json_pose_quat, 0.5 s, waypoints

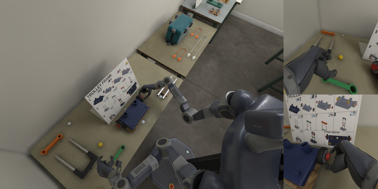R 564 -176 49, -1 68 -73, 100 1 0, 22, tips 15 22 124, 16 74 125, 6 44 74, -10 41 65, -21 39 59. L 490 332 92, 36 -53 -77, -82 -57 1, 27, tips 16 -18 124, 15 -76 125, 7 -44 74, -10 -40 66, -21 -39 59. Base. Camera 349 323 1016, 21 -46 -87, -82 -56 10
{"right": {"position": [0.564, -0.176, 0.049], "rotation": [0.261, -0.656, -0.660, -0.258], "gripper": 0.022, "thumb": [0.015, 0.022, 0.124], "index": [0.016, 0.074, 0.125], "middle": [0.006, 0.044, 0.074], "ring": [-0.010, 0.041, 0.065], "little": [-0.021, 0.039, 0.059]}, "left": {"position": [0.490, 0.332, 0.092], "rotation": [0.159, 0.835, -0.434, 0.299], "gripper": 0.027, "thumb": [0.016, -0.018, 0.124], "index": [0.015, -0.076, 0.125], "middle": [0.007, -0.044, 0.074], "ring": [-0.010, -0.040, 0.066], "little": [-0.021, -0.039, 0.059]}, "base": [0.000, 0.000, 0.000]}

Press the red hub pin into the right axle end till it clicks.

{"right": {"position": [0.537, -0.180, 0.051], "gripper": 0.027, "thumb": [0.014, 0.018, 0.124], "index": [0.015, 0.078, 0.126], "middle": [0.006, 0.044, 0.075], "ring": [-0.010, 0.041, 0.066], "little": [-0.021, 0.039, 0.060]}, "left": {"position": [0.490, 0.331, 0.092], "index": [0.015, -0.075, 0.125], "little": [-0.022, -0.039, 0.058]}, "base": [0.000, 0.000, -0.001]}
